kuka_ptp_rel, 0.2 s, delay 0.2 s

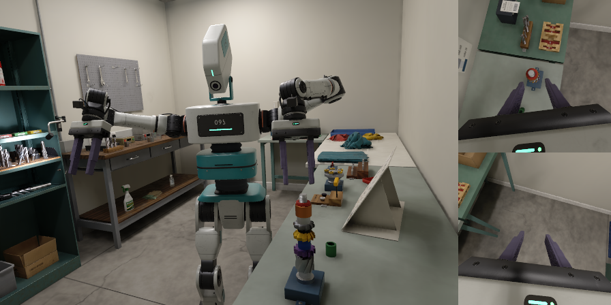R joints 116 62 -98 94 -95 83 40, 570 -382 1121, 46 -7 -88, -14 -99 0, 56. L joints 122 43 -117 81 -80 72 38, 614 295 1087, 37 1 -93, 5 -100 0, 57. Torso joints 376. Base. Camera 1417 246 1325, -97 -16 -19, -15 99 -7

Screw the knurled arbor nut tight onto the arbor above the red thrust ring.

R: PTP_REL {A1 -0.03, A2 -0.03, A3 -0.01, A4 -0.06, A5 0.00, A6 -0.02, A7 -0.02}
L: PTP_REL {A1 1.71, A2 -0.90, A3 -0.56, A4 2.21, A5 2.13, A6 4.57, A7 13.56}
